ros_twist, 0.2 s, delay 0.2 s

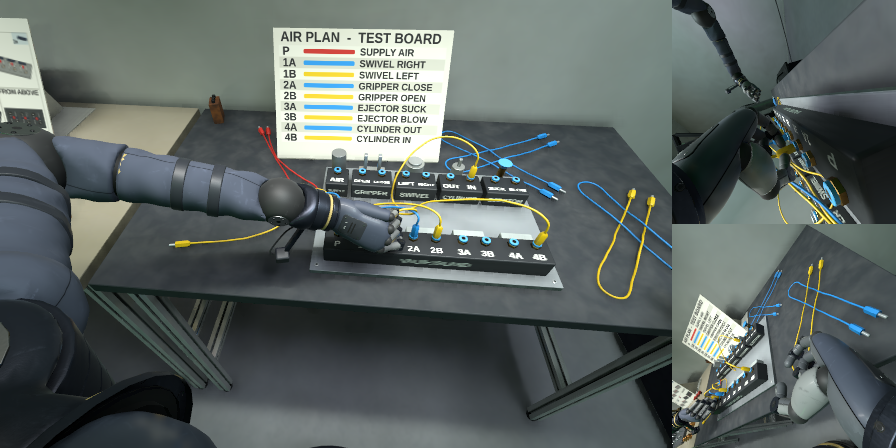R 580 -363 103, -14 98 -13, 92 8 -39, 13, tips 17 27 107, 18 67 107, 6 43 75, -10 40 66, -21 39 59. L 525 117 65, 84 -26 -47, 32 95 5, 3, tips 18 -34 106, 18 -59 109, 6 -45 63, -10 -43 56, -22 -42 51. Base. Head 26 49. Camera 120 34 527, 59 29 -75, 44 -90 0

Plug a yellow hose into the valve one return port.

right_twist: {linear: {x: 0.000, y: 0.000, z: 0.000}, angular: {x: 0.00, y: 0.00, z: 0.00}}
right_gripper: {position: 0.013}
right_thumb: {thumb_x: 0.000, thumb_y: 0.000, thumb_z: 0.000}
right_index: {index_x: 0.000, index_y: 0.000, index_z: 0.000}
right_middle: {middle_x: 0.000, middle_y: 0.000, middle_z: 0.000}
right_ring: {ring_x: 0.000, ring_y: 0.000, ring_z: 0.000}
right_little: {little_x: 0.000, little_y: 0.000, little_z: 0.000}
left_twist: {linear: {x: -0.001, y: 0.002, z: 0.000}, angular: {x: 0.00, y: 0.00, z: 0.00}}
left_gripper: {position: 0.013}
left_thumb: {thumb_x: 0.000, thumb_y: 0.012, thumb_z: 0.002}
left_index: {index_x: -0.001, index_y: -0.014, index_z: -0.003}
left_middle: {middle_x: 0.000, middle_y: 0.005, middle_z: 0.030}
left_ring: {ring_x: 0.002, ring_y: 0.008, ring_z: 0.033}
left_little: {little_x: 0.003, little_y: 0.010, little_z: 0.025}
cmd_vel: {linear: {x: 0.000, y: 0.000}, angular: {z: 0.00}}
head: {pan: 0.00, tilt: 0.00}
